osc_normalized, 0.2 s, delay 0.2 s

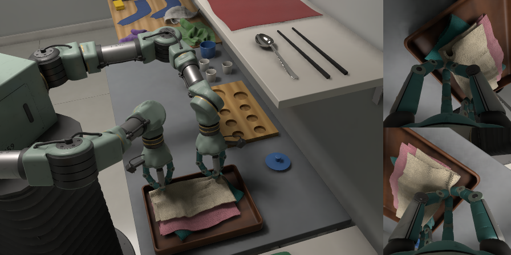R 433 150 58, 14 -17 -98, -63 75 -22, 7, tips 0 -5 144, 12 8 148, -10 10 147. L 559 255 60, 14 -17 -97, 63 -75 22, 8, tips 0 6 145, 11 -10 148, -12 -9 148. Base. Camera 870 -439 899, -36 67 -65, 90 43 -6

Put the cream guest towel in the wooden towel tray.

[-0.017, 0.011, -0.002, 0.000, 0.000, 0.000, 1.00, 0.000, 0.000, 0.000, 0.000, 0.000, 0.000, 0.000, 0.000, 0.000, -0.018, 0.011, -0.002, 0.000, 0.000, 0.000, 1.00, 0.000, 0.000, 0.000, 0.000, 0.000, 0.000, 0.000, 0.000, 0.000, 0.000, 0.000, 0.000]
